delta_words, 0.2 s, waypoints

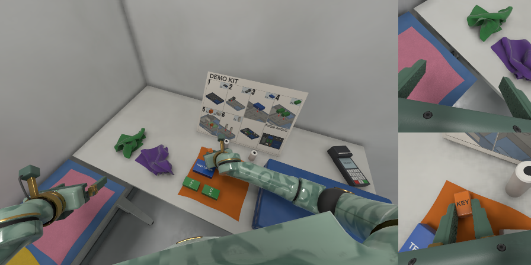R 58 623 370, -21 74 64, 95 -1 32, 21. L -355 471 171, -14 74 65, 98 2 19, 110. Base. Head -12 52. Camera 649, 0 78 62, 100 0 0

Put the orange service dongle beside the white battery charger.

R away 1 cw 1 open 21 L up 1 tipaway 1 B500500500 E502500
